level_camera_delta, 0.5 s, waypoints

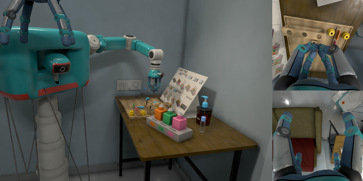R -193 5 410, 0 100 0, 54 0 84, 126, tips 0 -73 123, 72 0 123, 0 72 123, -72 0 123. L 122 296 1165, 0 100 0, -37 0 -93, 6, tips 0 8 123, 9 0 123, 0 -12 123, -10 0 123. Base. Camera 1222, 1 26 97, 100 -3 0

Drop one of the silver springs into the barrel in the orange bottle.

R500501500 L530472367500500501494t500495498i494500497m500505498r505500498 B500500500
